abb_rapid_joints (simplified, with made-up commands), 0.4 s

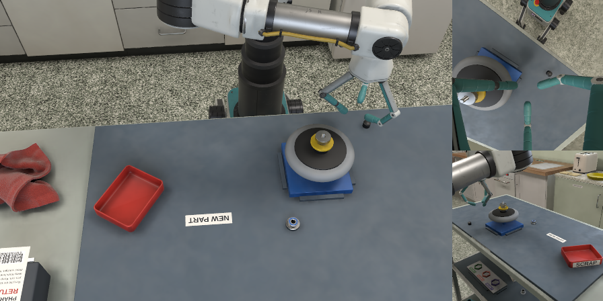R joints 109 8 -96 82 -76 87 160, 499 128 106, 0 1 -100, -6 100 1, 43, tips 0 -28 168, 24 14 167, -24 14 167. Torso joints 279. Camera 1156 -205 928, -58 4 -81, 9 100 -2
MoveAbsJ [109.4,7.9,-96.4,82.0,-76.0,87.2,159.9], v10, fine, tool0;
g_MoveTo 42.9;
Set_thumb [0.0,-28.0,167.7];
Set_index [24.1,13.7,167.4];
Set_middle [-24.2,13.9,167.5];
Set_torso [279.2];

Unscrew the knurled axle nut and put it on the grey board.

MoveAbsJ [111.7,16.4,-96.1,77.6,-74.9,91.8,152.7], v300, fine, tool0;
g_MoveTo 42.6;
Set_thumb [0.0,-27.5,167.8];
Set_index [24.5,13.9,167.5];
Set_middle [-24.3,13.9,167.4];
